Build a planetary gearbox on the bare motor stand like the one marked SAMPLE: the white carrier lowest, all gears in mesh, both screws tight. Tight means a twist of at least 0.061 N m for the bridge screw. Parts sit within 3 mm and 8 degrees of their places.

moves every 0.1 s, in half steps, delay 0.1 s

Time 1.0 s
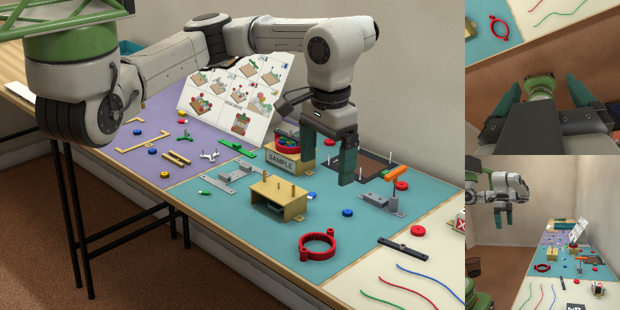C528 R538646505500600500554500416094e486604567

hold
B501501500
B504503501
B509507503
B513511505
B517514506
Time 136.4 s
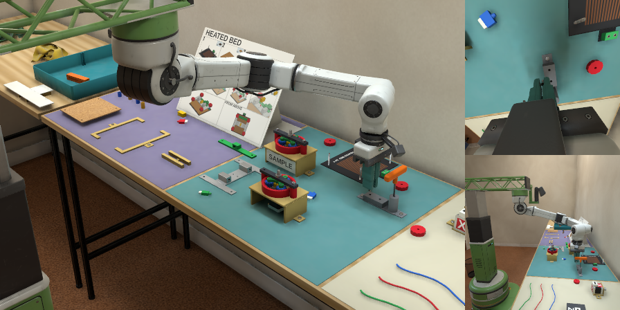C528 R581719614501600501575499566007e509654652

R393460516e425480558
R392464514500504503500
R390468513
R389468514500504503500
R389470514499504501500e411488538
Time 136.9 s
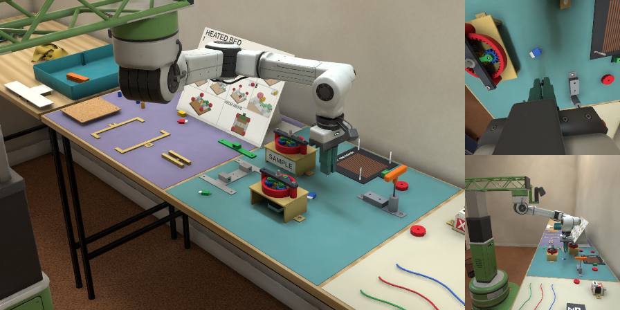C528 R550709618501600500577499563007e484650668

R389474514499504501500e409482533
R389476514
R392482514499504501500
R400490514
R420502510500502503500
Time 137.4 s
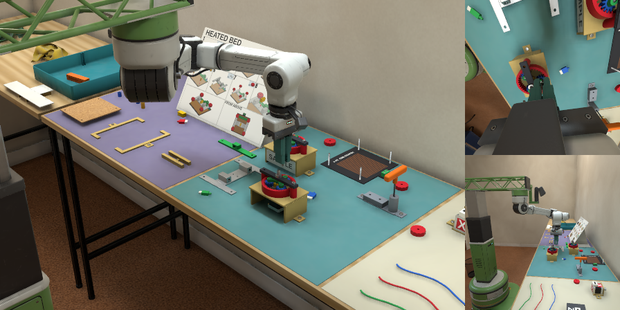C528 R524704621501600500579499561007e463648674

R452514505
R479516502
R492510500
hold
hold
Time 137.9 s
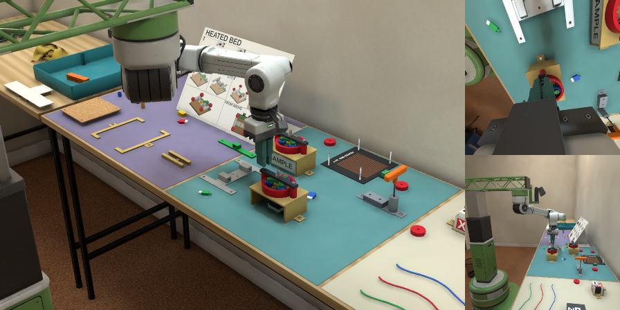C528 R515706622500600500580500561007e451649675

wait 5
R500502500
R500504500
R500506500
R500508500e500498500
R500510500
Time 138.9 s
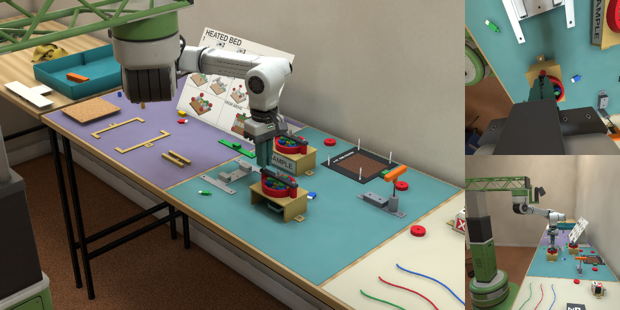C528 R515707622500600500580500561007e451650675

R500510500
R501510499
R501506499
R500500500
hold
hold
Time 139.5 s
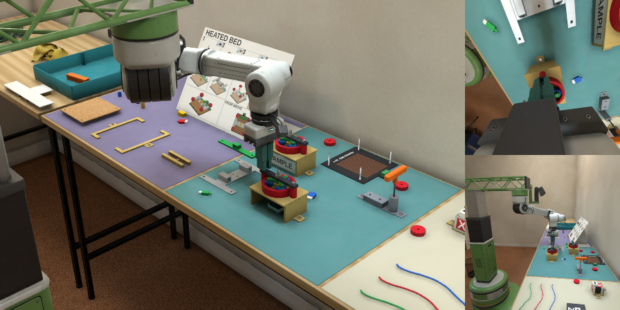C528 R515709622500600500580500561007e451650674

hold
hold
hold
R500500500500546500500
R500500500500592500500
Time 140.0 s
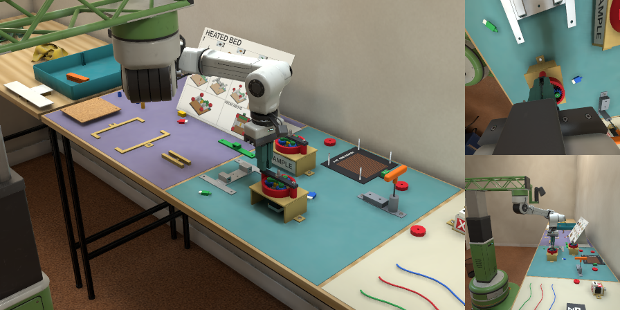C528 R515709622500600500580500561007e451650674

R500500500500612500500e509460508
R500500500500612500500
R500500500500612500500
R499500499500612500500
R499500499500612500500e499498501
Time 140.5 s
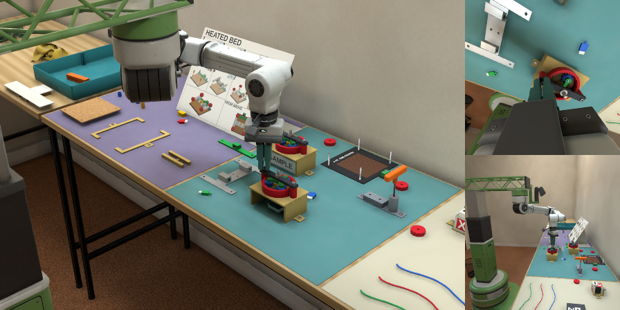C528 R515709622500600500596500472007e453642676

R499500499500612500500
R499500499500612500500
R499500499500614500500e501502499
R497500500500614500500
R497500500500612500500e496508499
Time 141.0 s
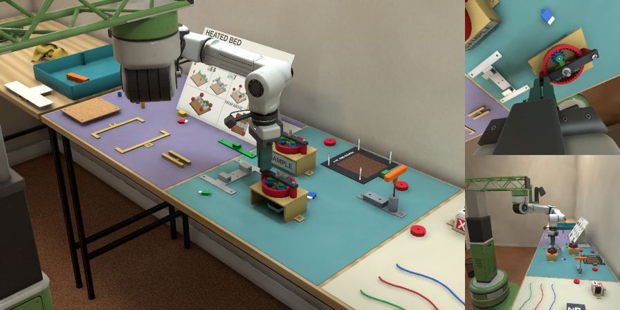C528 R515709622500600500526500403007e453640676

R497500500501612501500e497510500
R499500501501612501500
R499500501501612501500e501498501
R499500501500612500500e499504499
R499500501500612500500
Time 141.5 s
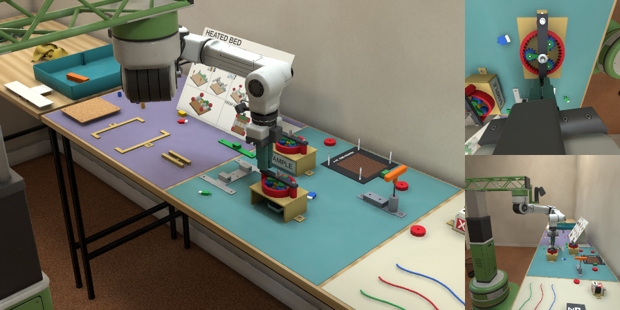C528 R515709622500600500424500435007e453641676

R499500501501612499500e499502499
R499500501503612500500e500504500
R499500501501612501500
R499500501500614500500e499504499
R499500501500614500500
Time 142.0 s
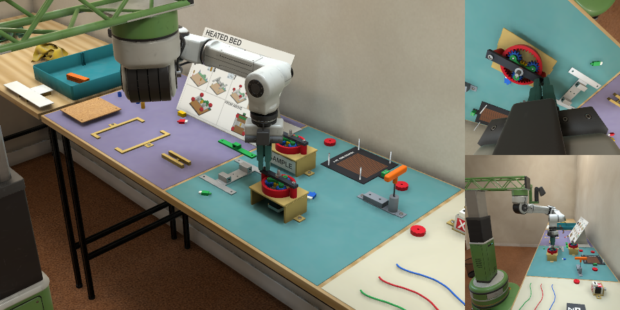C528 R515709622500600500405500531007e453641676

R499500501500612500500e500498500
R499500501501612499500e497508497
R500500500501612499500
R500500500500612500500e506490500
R500500500500612500500e503492500
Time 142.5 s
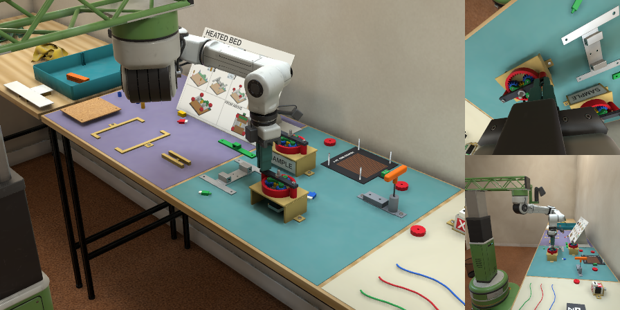C528 R515709622500600500478500597007e454640676

R500500500500606500510e500500500
R500500500500568500506
R500500500500526500500
hold
hold
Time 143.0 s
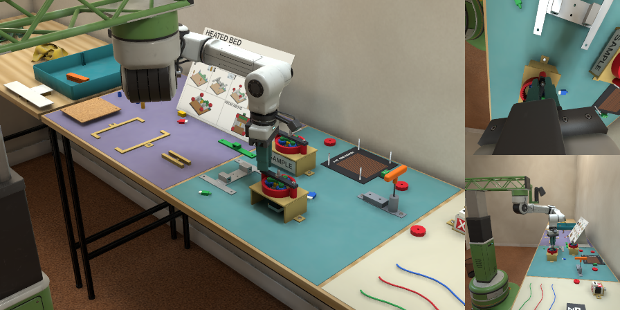C528 R515709622500600500538500593017e454639676

hold
hold
hold
R500498500500454500500
R500498500500408500500
R500500500500388500500
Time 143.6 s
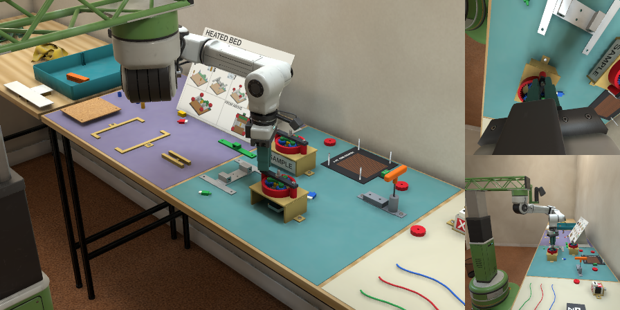C528 R515709622500600500516500599013e453640676

R500500500500388500500
R500500500500386500500
R500500500500386500500
R499500499500386500500
R499500499500388500500
